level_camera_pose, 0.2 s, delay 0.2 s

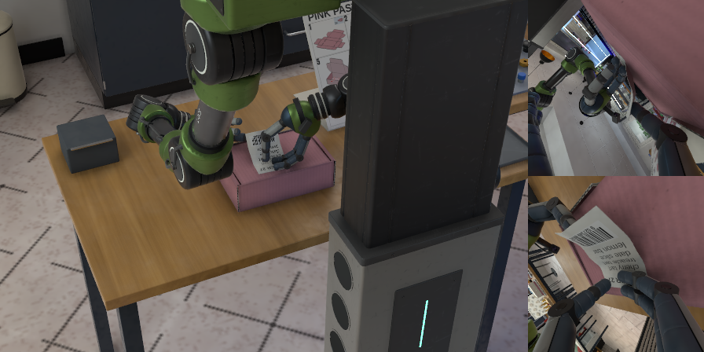R 4 1114 1484, -55 81 -19, 82 57 3, 10, tips 0 -16 145, 12 11 145, -12 13 146. L -51 1085 1534, 97 4 -22, 13 71 69, 109, tips 0 27 149, 12 -99 131, -12 -99 131. Base. Camera 2009, -1 62 79, 100 1 0
R501778621445581481582557503010t500500500i500500500m500500500 L487771634597504478513571569109t500500500i500500500m500500500 B500500500

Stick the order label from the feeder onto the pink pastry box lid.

R501779621445581481582557503016t500500501i500509504m500502501 Lt500500501i500501500
